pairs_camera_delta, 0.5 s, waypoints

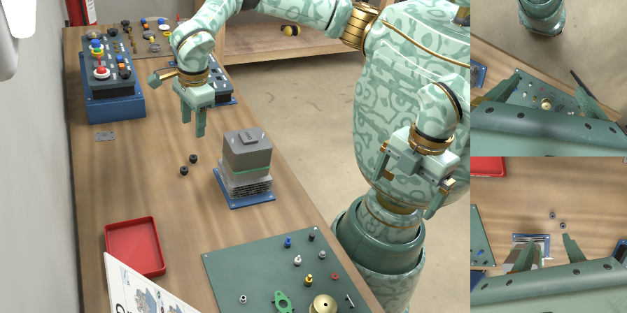R -99 -75 964, -6 75 65, -56 -57 60, 54. L 324 70 787, -7 76 65, 59 56 -58, 110. Base. Camera 740, 6 -76 -65

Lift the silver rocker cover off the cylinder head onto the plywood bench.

R: position x=+110 y=+1 z=-26 rotation rx=-0.4 ry=+7.6 rz=+6.6 | L: position x=+0 y=+0 z=+0
